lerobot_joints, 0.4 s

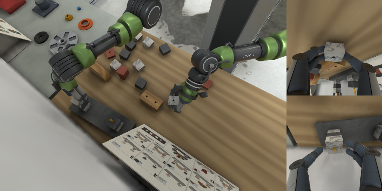R joints 1 25 79 -37 -85 -100, 677 -287 121, 20 4 -98, -18 98 1, 58, tips 0 -38 146, 12 37 146, -12 37 146. L joints -37 -17 112 -34 -63 -94, 407 22 37, 23 -34 -91, 84 55 0, 38, tips 0 27 144, 12 -28 146, -12 -28 146. Torso joints 726. Base. Camera 649 176 739, -23 -36 -91, -66 74 -13
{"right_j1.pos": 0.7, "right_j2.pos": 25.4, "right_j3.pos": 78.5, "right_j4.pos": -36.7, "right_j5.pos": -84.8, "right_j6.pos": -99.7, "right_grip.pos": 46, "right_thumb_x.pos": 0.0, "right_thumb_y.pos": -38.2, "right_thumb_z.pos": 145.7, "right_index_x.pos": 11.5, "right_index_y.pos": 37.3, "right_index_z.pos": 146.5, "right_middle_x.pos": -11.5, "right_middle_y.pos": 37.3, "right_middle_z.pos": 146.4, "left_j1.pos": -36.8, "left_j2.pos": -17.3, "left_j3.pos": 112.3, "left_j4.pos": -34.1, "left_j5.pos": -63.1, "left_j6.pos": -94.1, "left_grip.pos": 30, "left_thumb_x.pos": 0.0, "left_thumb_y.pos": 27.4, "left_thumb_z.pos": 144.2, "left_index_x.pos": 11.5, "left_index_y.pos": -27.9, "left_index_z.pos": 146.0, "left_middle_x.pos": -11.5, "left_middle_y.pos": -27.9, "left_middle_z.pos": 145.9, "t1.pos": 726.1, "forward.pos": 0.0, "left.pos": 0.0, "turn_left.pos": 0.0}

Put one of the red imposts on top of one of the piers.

{"right_j1.pos": 7.8, "right_j2.pos": 18.7, "right_j3.pos": 94.9, "right_j4.pos": -37.6, "right_j5.pos": -90.9, "right_j6.pos": -98.6, "right_grip.pos": 62, "right_thumb_x.pos": 0.0, "right_thumb_y.pos": -48.6, "right_thumb_z.pos": 145.7, "right_index_x.pos": 11.5, "right_index_y.pos": 46.6, "right_index_z.pos": 146.4, "right_middle_x.pos": -11.5, "right_middle_y.pos": 46.6, "right_middle_z.pos": 146.4, "left_j1.pos": -33.0, "left_j2.pos": -10.4, "left_j3.pos": 119.0, "left_j4.pos": -25.6, "left_j5.pos": -64.7, "left_j6.pos": -109.2, "left_grip.pos": 19, "left_thumb_x.pos": 0.0, "left_thumb_y.pos": 6.5, "left_thumb_z.pos": 137.3, "left_index_x.pos": 11.5, "left_index_y.pos": -10.0, "left_index_z.pos": 141.0, "left_middle_x.pos": -11.5, "left_middle_y.pos": -10.0, "left_middle_z.pos": 140.9, "t1.pos": 726.1, "forward.pos": -0.2, "left.pos": 0.0, "turn_left.pos": 0.0}
